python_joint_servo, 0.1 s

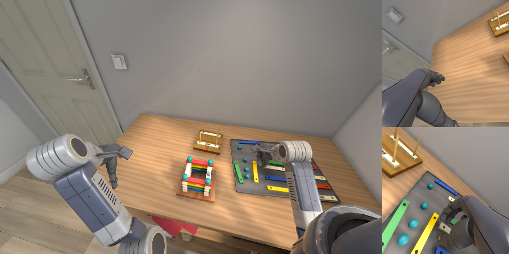R joints 81 30 -54 107 23 -85 8, 438 -438 74, 0 0 -100, 91 -41 0, 23, tips 15 27 124, 24 66 125, 7 66 125, -10 41 66, -21 39 59. L joints -39 45 36 119 -25 -116 -23, 456 143 204, 0 0 -100, -99 12 0, 96, tips 15 12 123, 21 -106 124, 4 -106 125, -13 -107 122, -28 -104 102. Torso joints 534. Base. Camera 116 -22 626, 75 -19 -64, -24 -97 0
right.servo_j([1.409, 0.522, -0.943, 1.861, 0.394, -1.484, 0.145])
right.gripper.move(0.023)
right.move_thumb(0.015, 0.027, 0.124)
right.move_index(0.024, 0.066, 0.125)
right.move_middle(0.007, 0.066, 0.125)
right.move_ring(-0.010, 0.041, 0.066)
right.move_little(-0.021, 0.039, 0.059)
left.servo_j([-0.685, 0.787, 0.631, 2.085, -0.440, -2.018, -0.405])
left.gripper.move(0.096)
left.move_thumb(0.015, 0.012, 0.123)
left.move_index(0.021, -0.106, 0.124)
left.move_middle(0.004, -0.106, 0.125)
left.move_ring(-0.013, -0.107, 0.122)
left.move_little(-0.028, -0.104, 0.102)
torso.move(0.534)
base.move(0.000, 0.000, 0.000)

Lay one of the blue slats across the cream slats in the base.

right.servo_j([1.565, 0.455, -0.923, 1.849, 0.460, -1.449, -0.057])
right.move_ring(-0.010, 0.041, 0.065)
right.move_little(-0.022, 0.039, 0.059)
left.servo_j([-0.686, 0.786, 0.631, 2.085, -0.440, -2.016, -0.405])
